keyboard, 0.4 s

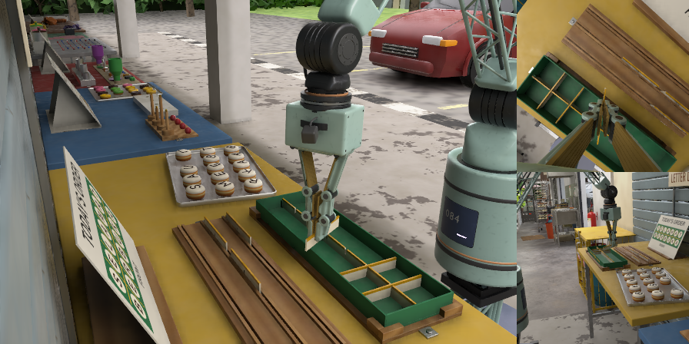R 111 441 838, -3 100 -4, -82 0 57, 2. Camera 532, 0 36 93, 100 1 0

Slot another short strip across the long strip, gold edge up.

> d24 f1 w9 e17 j1 x2
